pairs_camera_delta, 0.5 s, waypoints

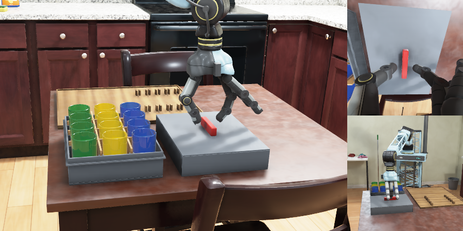R 92 -2 1187, 1 94 35, 97 -10 23, 40, tips 0 -33 176, 30 125 157, 0 30 178, -30 124 157. Camera 1247, 3 -94 -33

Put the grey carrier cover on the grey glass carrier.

position x=+0 y=+13 z=+4 grip=-18 thumb thumb_x=+0 thumb_y=+9 thumb_z=+0 middle middle_x=+0 middle_y=-9 middle_z=+0 ring ring_x=+0 ring_y=+0 ring_z=+0
